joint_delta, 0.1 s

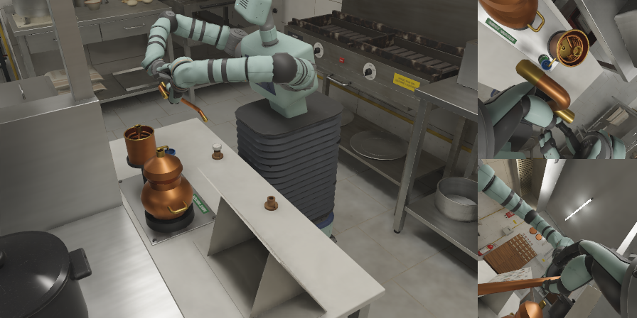R joints 120 55 -103 97 -116 -42 -122, 521 71 359, 6 82 -56, -7 57 82, 34, tips 12 16 105, 18 63 105, 4 62 105. L joints 124 70 -100 90 -42 69 -84, 558 78 356, -4 -99 -10, 0 -10 100, 0, tips 12 -35 102, 18 -41 104, 3 -44 103. Torso joints 154. Base. Camera 998 1372 927, -40 -74 -54, -87 50 -3

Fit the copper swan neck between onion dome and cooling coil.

R503507498504497497506499t500500500i500499500m500500500 L501500500500499501501500t502493497i499507497m500500500 B500500500
